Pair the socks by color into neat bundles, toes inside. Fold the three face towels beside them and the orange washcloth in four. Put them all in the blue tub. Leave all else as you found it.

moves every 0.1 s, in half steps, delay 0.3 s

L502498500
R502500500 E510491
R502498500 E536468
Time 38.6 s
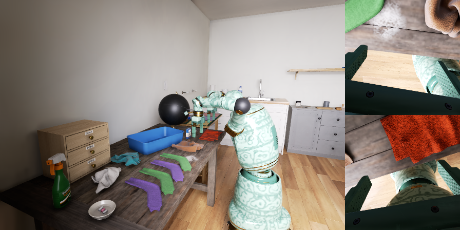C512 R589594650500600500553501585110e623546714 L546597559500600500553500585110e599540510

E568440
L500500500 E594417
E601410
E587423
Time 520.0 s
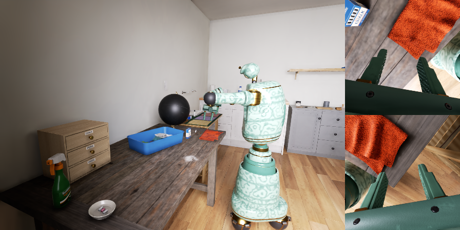C512 R611589719483598503462490592051e669563762 L580593653487598512599513497051e570537577

R514540491502472495500 L529536495496508497500
R515548490502468495500 L532544493496510495496
R515546490504468494495 L532544493494510496496
R514546491503468492500 L532542493494510496500
R514546493503468492497e513530489 L532542493494510496496
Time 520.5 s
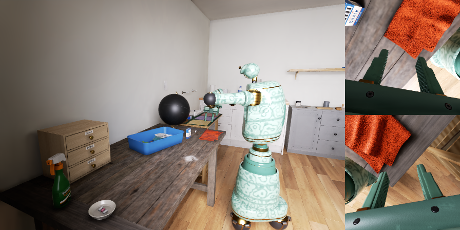C512 R612595718485599502450491586047e671569760 L584599652489599510599512493047e569541578

R515546490502468495500e514530489 L531544494496510497500
R515546490502468495500e515534486 L532544493496510497496
R515546490501468493500e516536481 L532542493494510496500
R514546493503468492495e515536480 L533542495494510496496
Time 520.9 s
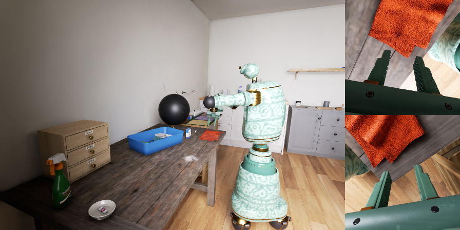C512 R615605716490599501430492571039e674576757 L591608651492600506599508485039e570547581

R514548493504466494500 L533542495496510495500
R514544491502470495500 L528538493496508497500
R508524494501482497500 L518524496497506499500
R504506498
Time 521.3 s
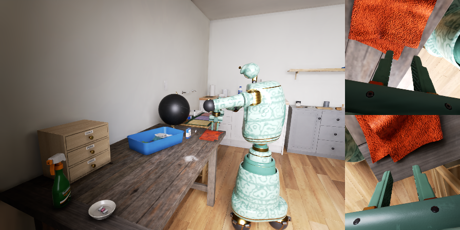C512 R618616714495600501414495551034e677584753 L598618650495600503597505477031e571553584

R502500499
L499498498500500500497
R499502498 L500502500500498500500
R497518499 L502520504503496505500
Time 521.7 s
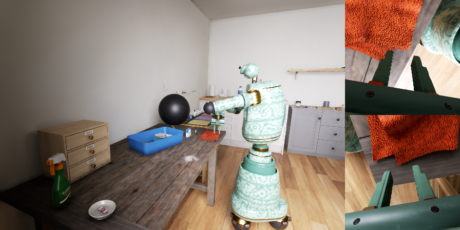C512 R619621713497600501409496541034e678587751 L601623649497600501596504473031e571555585

R495538498501498502500 L501538506503496512500
R495546498 L501546506502494513500
R495544498502498504500e519538466 L503544505503494512500
R497534499 L502534504
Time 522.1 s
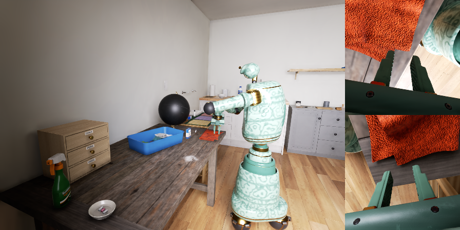C512 R619624713497600501409496541034e680590749 L601626649494600502597507475028e572559586

R499524498 L501522502502500504500
R499518498 L500516500501500502500
R502518499 L502514499
R502510499500500500500 L502508499
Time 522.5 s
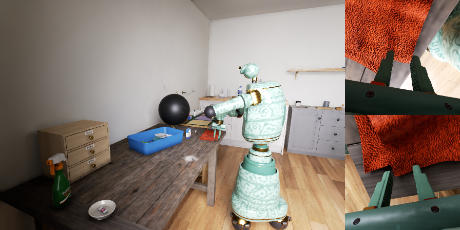C512 R618632713495600502408495539034e683596744 L601634650487599503597513478028e574564588

L502506499
hold
hold
R502504499499500498496 L502506499499500498496
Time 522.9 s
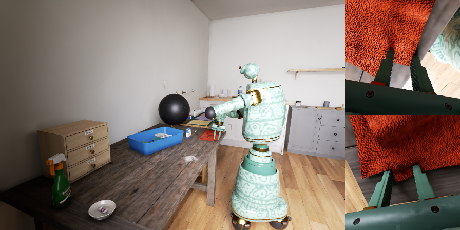C512 R618635713495600502408494539034e684597742 L601636650486599504597514478028e574565588

hold
R502502499500500500497 L502506499500500500496
hold
hold
hold
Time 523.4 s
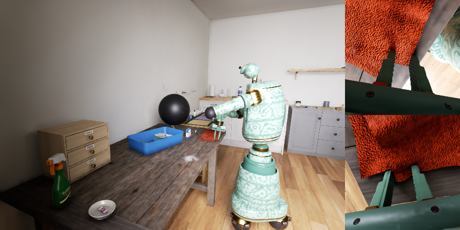C512 R618635713494600502408494539028e684597742 L601636650487599503597514478022e574565588

R502504499499500498496 L500506500500500500496
hold
R503504501499500498497
hold
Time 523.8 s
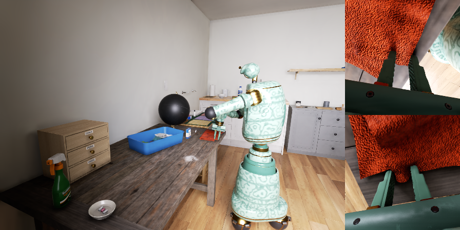C512 R618635713494600502408494539024e684597742 L601636650486599504596515478018e574565588

hold
hold
R502504499501500497496 L502506499499500498496
hold
L499506498499500498497
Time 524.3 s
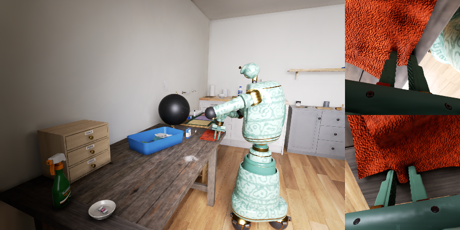C512 R618635713494600502408494539021e684597743 L601636650486599504596515478018e574565588

hold
L502506499
hold
hold
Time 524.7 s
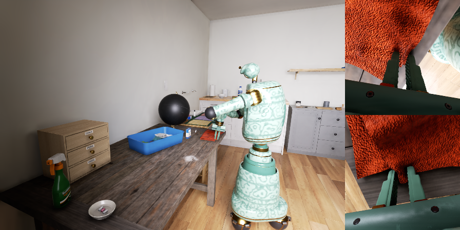C512 R618635713494600502408494539017e684597743 L601636650486599504596514478012e574565588

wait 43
R502504499499500498496 L501506497499498498497
L501506497499498498505
R502504499499500498496 L502506499499500498490
hold
L502506499499500498506
hold
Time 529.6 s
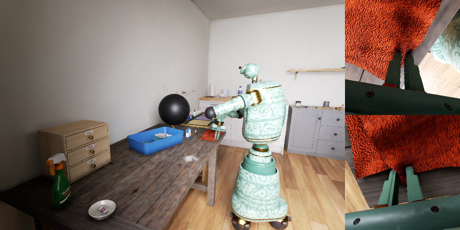C512 R618635713495600502408494540011e683597743 L601636650486599504597514479004e574565588

hold
hold
R502504499500500500497 L501506497500500500497
hold
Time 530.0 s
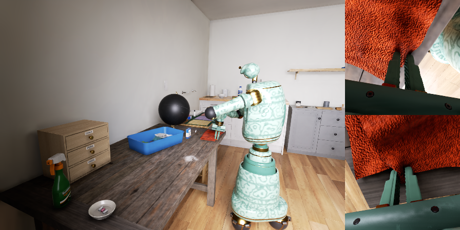C512 R618635713495600502408494540011e683597743 L601636650486599503597514478009e574565588

L502506499499500498503
hold
R502504499499500498497 L501506497499500498497
R502504499499500498505
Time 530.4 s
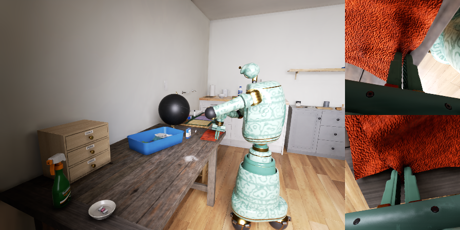C512 R618635713494600502408494540008e684597743 L601636650486599504597514478006e574565588

R503504501499500498505
R503504501499500498505
hold
R502504499502500499500 L502506499497500499505
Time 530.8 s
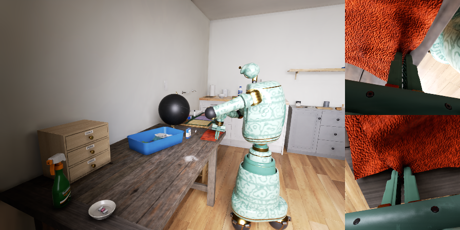C512 R618635713494600502408494540006e684597743 L601636650486599504597514478004e574565588

hold
hold
hold
hold
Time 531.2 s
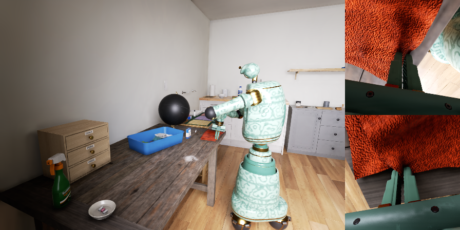C512 R618635713494600502408494540007e684597743 L601636650486599503597514478004e574565588

R500498500 L501502497501502497500
R500492500 L499496498500504496500
R498484501 L497490499497506495500
R496480502 L496482500497506495500
R496478502 L492478502498508496500
R495476503500502500500e490490507 L489476501499510498500
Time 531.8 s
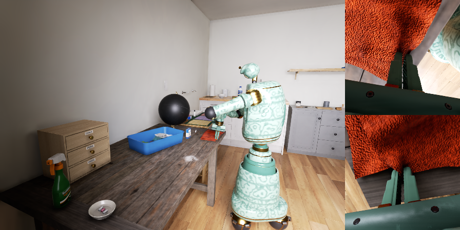C512 R618634713495600502408494539007e683596744 L601635650488599503596512476004e574564587

R493474503501504502500e487490506 L484472499500512500500
R490470503 L479470499499512498500
R488468503501502502500 L476466501499510498500
R487470504501504502500 L476466501499510498500
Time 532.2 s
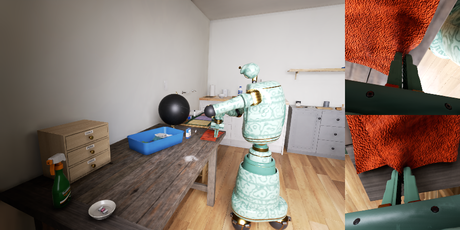C512 R617629713495600502409494540006e680593745 L599630651491600503595510470004e572560586

R493482503 L484478499
R498494501
hold
hold
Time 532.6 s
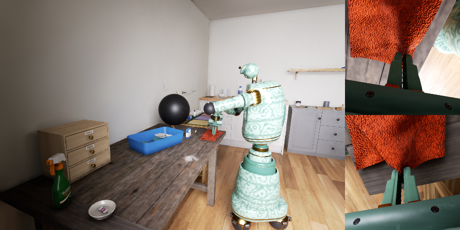C512 R614623714493600503410493542007e676589748 L593623651492600503592509463004e571555583

hold
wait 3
R488478503 L476480505500504500500
R477456507 L452458510500506500500
R471452509500502500500e463450524 L443452510499506498500
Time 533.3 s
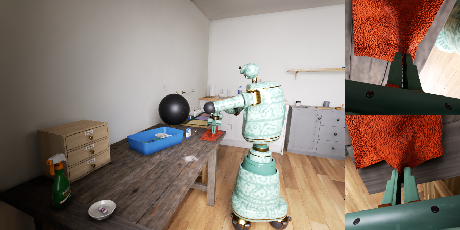C512 R614622714494600503410493543007e676589748 L593623651492600503592508463004e571555584

R474458510 L444458509499506498500
R474464510500502500500 L447464510500506500500
R473470509 L449470513500506500500
R472476507 L447474514
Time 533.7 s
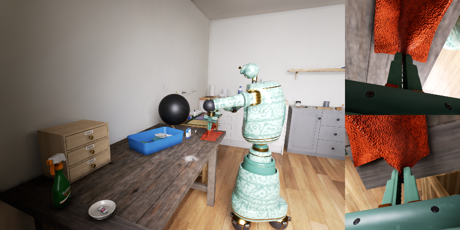C512 R608613716494600503410493543006e669580752 L582614653493600503591507459004e570549582

R470480508 L445478515
R470484508 L445482515
R472486507 L450484515
R478488504 L461488512
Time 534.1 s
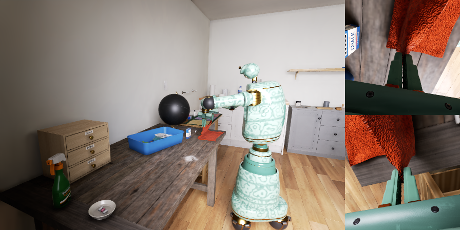C512 R602608718494600503410493544006e663576752 L570608656494600503590507456004e569546583

R486492502 L474492506
R499498498501502502500e500492504 L493498499500502500500
R511504495501504502500e507492510 L510506493500504500500
R522510490 L524512486
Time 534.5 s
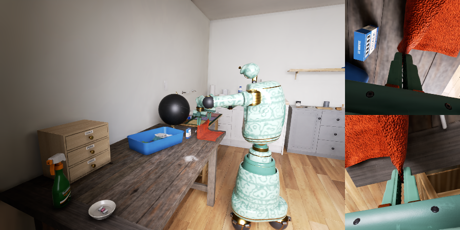C512 R597606719494600503410493544006e660574751 L561606658494600503590507456004e569545585

R530516483497502499500 L532516483500502500500
R532518483499504498500 L535518481500504500500
R534520484500504500500 L537522480
R534522484 L535524481500502500500
